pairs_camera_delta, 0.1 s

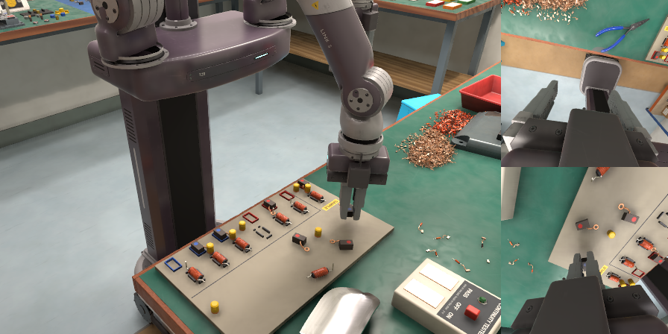R 177 76 765, 1 85 53, -99 -6 11, 11. L 224 -237 970, 0 84 54, -72 37 -58, 94. Base. Camera 526, -1 -84 -54

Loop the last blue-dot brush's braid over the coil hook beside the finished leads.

R: position x=-28 y=-1 z=-9 rotation rx=+0.1 ry=+10.1 rz=+6.5 grip=-11 | L: position x=+0 y=+0 z=+0 rotation rx=+0.0 ry=+0.0 rz=-0.1 | base forward=+0 left=+0 turn_left=+0.0
